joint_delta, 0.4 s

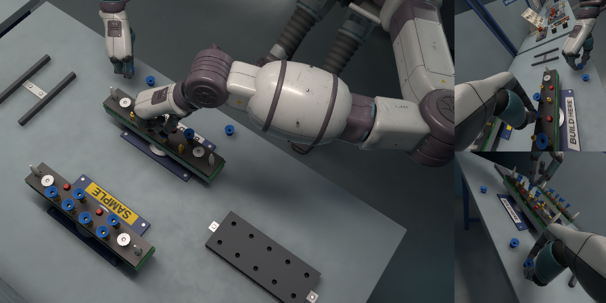R joints 137 75 -98 126 83 -55 18, 643 -254 26, -1 0 -100, 80 60 -1, 7, tips 21 38 152, 24 76 154, 9 55 79. L joints 139 38 -88 102 93 -61 11, 763 -2 142, 1 2 -100, -58 81 0, 0, tips 22 -47 152, 25 -69 154, 9 -54 91. Torso joints 266. Base. Camera 1088 429 1058, -36 -27 -89, -63 78 2

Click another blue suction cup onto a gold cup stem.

R495498497498497504500493t501506499i501493498m500500500 L489501488502489515501501t500496499i500504499m500501498 T503 B500500500
